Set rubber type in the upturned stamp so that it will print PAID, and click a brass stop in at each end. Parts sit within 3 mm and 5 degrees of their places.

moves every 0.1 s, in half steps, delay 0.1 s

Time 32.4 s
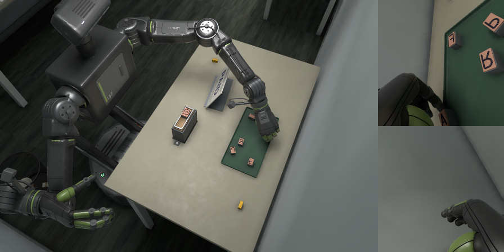C559 R442676308585524548552482417096t515488623i521606624m504606625r487607622l472604602e385745323 L577761397537593505486500599014t515474625i515435626m506457574r490460566l479461560e516700480

L500496503t501487497r500500497
L500486503i501511497m500500497r500500497l501499497
L494474503m500500497r500500497
L477460503500494500500m500500497r500500497l500500498
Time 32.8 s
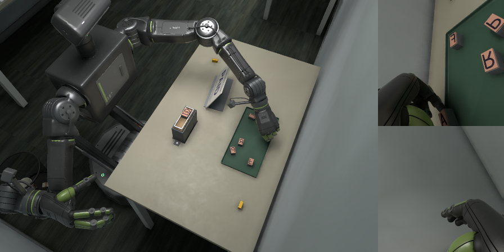C559 R442676308585524548552482417096t515488623i521606624m504606625r487607622l472604602e385745323 L577759397537593505486500599013t515473624i515435625m507457571r490460562l479461556e516700480

L456452505500486500500m500500497r500500497l500500498e492436520
L432448507499480499500e486414520
L415450510500476500500m500500497r500499497l500499498
L410456512500472500500e482434516
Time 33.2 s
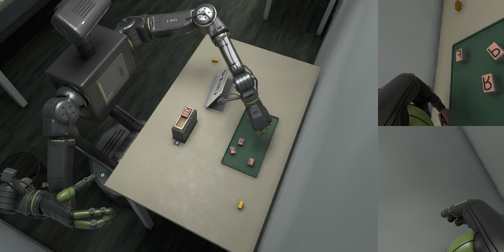C559 R442676308585524548552482417096t515488623i521606624m504606625r487607622l472604602e385745323 L565750398537593509475501597013t515473624i515435625m507457567r490460559l479460554e515687483

L410462512500470500500m500500497r500499498l500499498e485454513
L412466510499468501500
L417468508500466503500
L417472508501464501500m500499499r500499499l500499499
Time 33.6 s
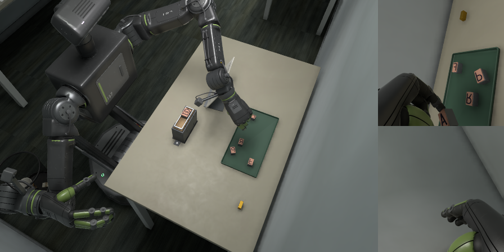C559 R442676308585524548552482417096t515488623i521606624m504606625r487607622l472604602e385745323 L546742400534593516454501589013t515473624i515435625m507457564r490459557l478459552e511675486

L417474508501464501500
L417476508500466500500e474458464
L417476508500466500500m500499499r499498499e471458458
L415476510501466501500e470462457
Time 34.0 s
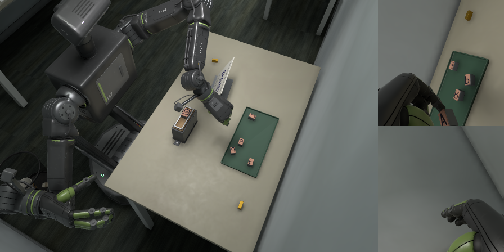C559 R442676308585524548552482417096t515488623i521606624m504606625r487607622l472604602e385745323 L528737402529593525433501574013t515473624i515435625m507456563r490458556l478458551e506666481

L411478511500466503500e467466454
L405480511500468503500e464468454
L404482510501472501500e463470452
L412486510501478501500e465474455
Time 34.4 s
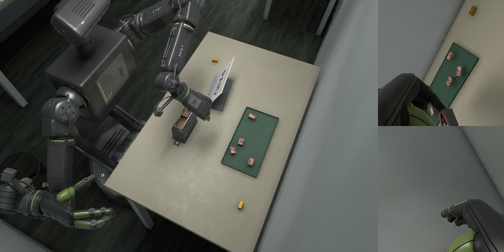C559 R442677308585524548552482417096t515488623i521606624m504606625r487607622l472604602e385745323 L508733404521593530417501555013t515473624i515435625m507455562r490457556l478458551e499658472

L424492509500482500500e470480462
L444500509501488501500e477490469
L462504505501492501500
L479504505
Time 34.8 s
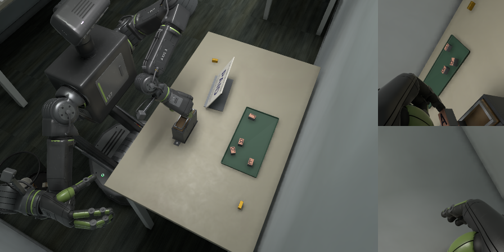C559 R441677308585524548552482417096t515488623i521606624m504606625r487607622l472604602e385745323 L493732405518593533411501545013t515473624i515435625m507455562r490457556l478458551e493654464

L490506502499498501500
hold
hold
L500498503
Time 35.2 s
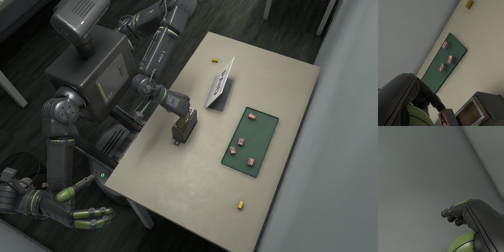C559 R442676308585524548552482417096t515488623i521606624m504606625r487607622l472604602e385745323 L491733405517593533410501544013t515473624i515435625m507455562r490457556l478458551e492654462

hold
L500500503
L497506503501498501500
L494514503
L497516503
L499516504
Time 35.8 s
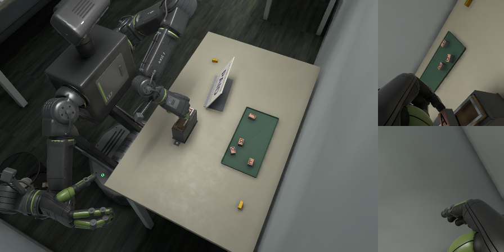C559 R441676308585524548552482417096t515488623i521606624m504606625r487607622l472604602e385745323 L490735405516593534410500543013t515473624i515435625m507455562r490457556l478458551e492655461

L500514506499500501500
L501510504
L501506504
L500506503
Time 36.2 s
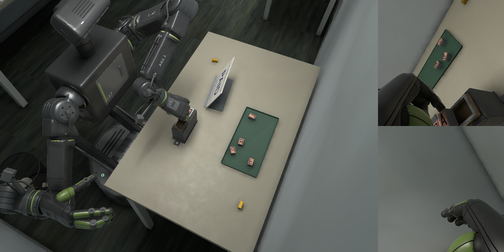C559 R441676308585524548552482417096t515488623i521606624m504606625r487607622l472604602e385745323 L490738406515593534410499543013t515473624i515435625m507455562r490457556l478458551e493657460

L500508503
L500508503
L500508503
L500506503
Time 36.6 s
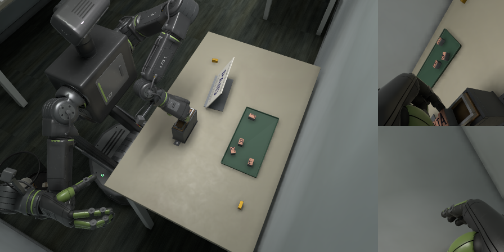C559 R441676308585524548552482417096t515488623i521606624m504606625r487607622l472604602e385745323 L491740406515593534410499543013t515473624i515435625m507455562r490457556l478458551e493657459

hold
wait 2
Lt501494499i501505499
Lt499500500i500501500
L499496501t500502500i500498500
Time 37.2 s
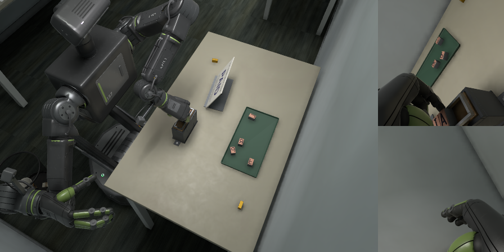C559 R442676308585524548552482417096t515488623i521606624m504606625r487607622l472604602e385745323 L491741406515593534410499543013t515473624i515435625m507455562r490457556l478458551e494658459

L500494503t500504500i500496500
L500486503t500510500i500489500m500501503r500501502l500501501
L501474501500502500500i500489500m500501506r501504504l501503503
L508450497500510500500t500506500i500493500r500501505l500501504
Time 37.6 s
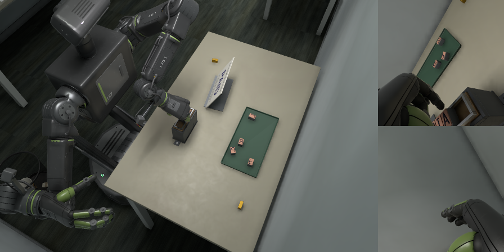C559 R442676308585524548552482417096t515488623i521606624m504606625r487607622l472604602e385745323 L491739406515593534410499543024t515480625i515427626m507456564r490457557l478459551e494657460

L521434493500522500500m500500506r500501503l501501503e498474542
L549444478500532500500m499500506r500499505l500499504
L576470465499542499500l501501504
L589502461499548499500m500500503l501501504
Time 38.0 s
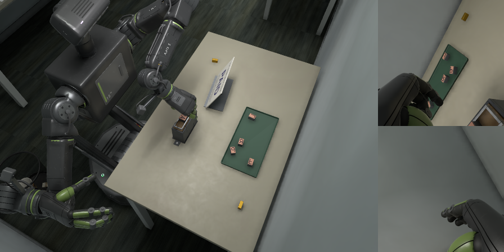C559 R441676308585524548552482417096t515488623i521606624m504606625r487607622l472604602e385745323 L496728403520593531417499556030t515484624i515422626m507456571r490459561l478460555e494654468

L589524461499554499500r500500502
L583538464500558500500e544554535
L579546465500560500500r500501501e540556531
L577554466497556500500r500501501e538562524
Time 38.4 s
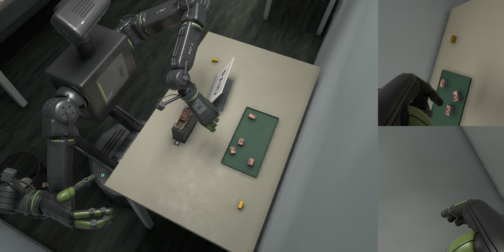C559 R442677308585524548552482417096t515488623i521606624m504606625r487607622l472604602e385745323 L518733393532593520450499587030t515484624i515422626m507456574r490459565l479461559e504664476

L575560469497552500500e534566514
L568562471497544500500e528564502
L558558475497534500500e521558493
L541548481497524500500
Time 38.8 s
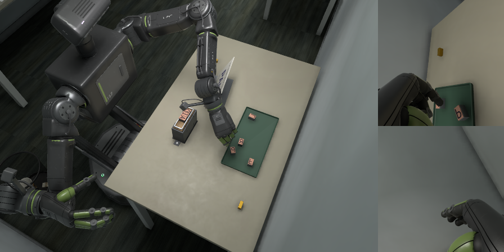C559 R442676308585524548552482417096t515488623i521606624m504606625r487607622l472604602e385745323 L534745386537593507483499599030t515484624i515422626m507456574r490460566l479461559e511677479

L525538488499516499500
L511522494499510499500
L503512500
hold
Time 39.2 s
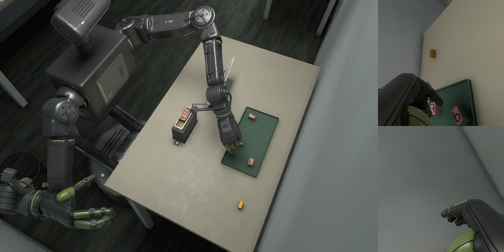C559 R442677308585524548552482417096t515488623i521606624m504606625r487607622l472604602e385745323 L539753383538593503494500600030t515484624i515422626m507456574r490460566l479461559e513685478

L500500503
hold
hold
L500502497t500495500i500505500
L501506493500496500500
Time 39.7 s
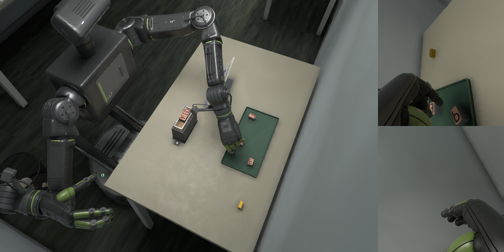C559 R442676308585524548552482417096t515488623i521606624m504606625r487607622l472604602e385745323 L540753383538593502494500600030t515484624i515423626m507456574r490460566l479461559e514685478

L500510492499494501500
L500514494t500496499i500505499
L500516497500498500500t500499500i500501500
L499516501
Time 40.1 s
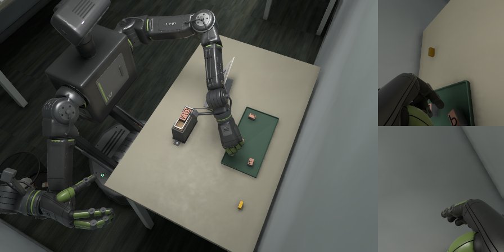C559 R442677308585524548552482417096t515488623i521606624m504606625r487607622l472604602e385745323 L540756381537593503491500600021t515478624i515429625m507456574r490460566l479461559e514687475

L499514504
L500512503
L500510503
L499508501
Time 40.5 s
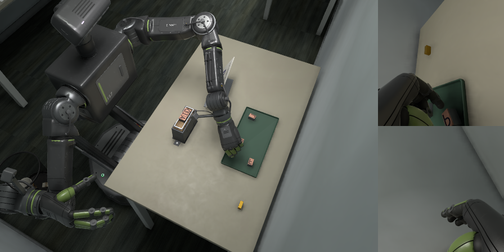C559 R442676308585524548552482417096t515488623i521606624m504606625r487607622l472604602e385745323 L540760381537593504491500600022t515479624i515428626m507456574r490460566l479461559e514689474

L499506501
L499506501
hold
hold
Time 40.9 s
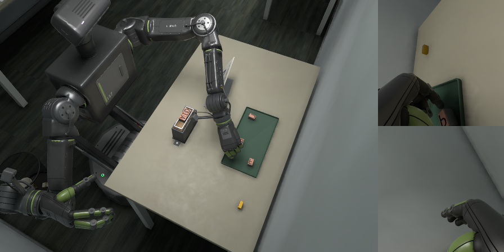C559 R442676308585524548552482417096t515488623i521606624m504606625r487607622l472604602e385745323 L540762381537593504491500600022t515479624i515428626m507456574r490460566l479461559e514690474

hold
Lt500495500i500506500
hold
Lt500495500i500506500
Lt500495500i500506500
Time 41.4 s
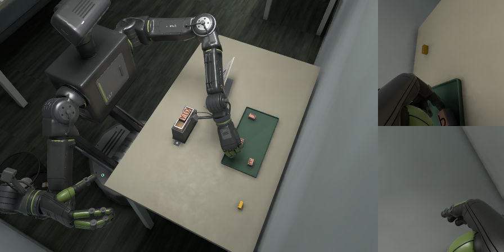C559 R442676308585524548552482417096t515488623i521606624m504606625r487607622l472604602e385745323 L540762381537593504491500600016t515475625i515433626m507456574r490460566l479461559e514690474

Lt500499500i500502500
Lt501495499i501506498r500500499
Lt501491498i502510497m500500497r500500497l500500498
Lt501488497i502512497l501500497
L500492503i501511497m500500497r500500497e497490497
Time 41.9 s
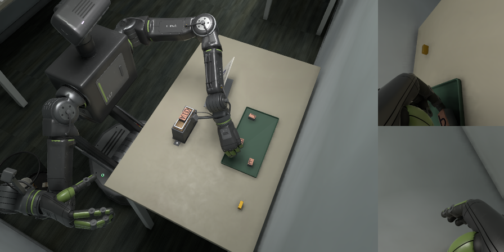C559 R442676308585524548552482417096t515488623i521606624m504606625r487607622l472604602e385745323 L540762381537593504491500600013t515474625i516435625m507456573r490460565l479461559e514690474

L499482504500502500500t501487497i501512497m500500497r500500497l501499497
L494470506494510500500t501488497m500500497r500500497
L487462510486524500500m500500497r500500497l500500498
L476458519479536496500m500500497r500500497l500500498
